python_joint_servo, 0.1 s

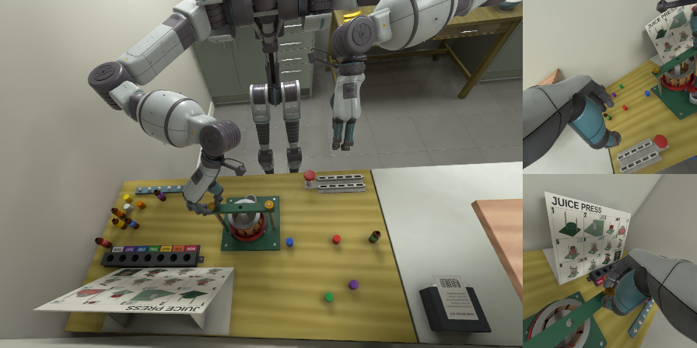R joints 90 40 -89 102 52 -105 116, 710 -199 237, 0 2 -100, 53 -85 -1, 16, tips 23 39 153, 34 75 154, 9 77 153. L joints 114 64 -103 133 62 -74 74, 549 207 350, 1 0 -100, -100 1 -1, 59, tips 21 -18 153, 34 -98 155, 9 -98 155. Torso joints 571. Base. Camera 1045 54 899, -55 -12 -82, -2 99 -13
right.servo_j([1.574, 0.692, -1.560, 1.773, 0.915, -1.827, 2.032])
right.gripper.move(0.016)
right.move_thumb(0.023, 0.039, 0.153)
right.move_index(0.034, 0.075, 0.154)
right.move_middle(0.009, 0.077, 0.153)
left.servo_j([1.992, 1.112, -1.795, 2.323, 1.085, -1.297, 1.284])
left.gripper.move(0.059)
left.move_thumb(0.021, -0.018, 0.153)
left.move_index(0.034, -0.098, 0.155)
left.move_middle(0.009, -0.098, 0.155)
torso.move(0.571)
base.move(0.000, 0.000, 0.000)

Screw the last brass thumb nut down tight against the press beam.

right.servo_j([1.670, 0.594, -1.694, 1.635, 1.130, -1.941, 2.388])
right.gripper.move(0.002)
right.move_thumb(0.023, 0.046, 0.151)
right.move_index(0.033, 0.071, 0.153)
right.move_middle(0.009, 0.074, 0.152)
left.servo_j([1.992, 1.112, -1.795, 2.324, 1.085, -1.297, 1.286])
left.move_middle(0.009, -0.097, 0.155)
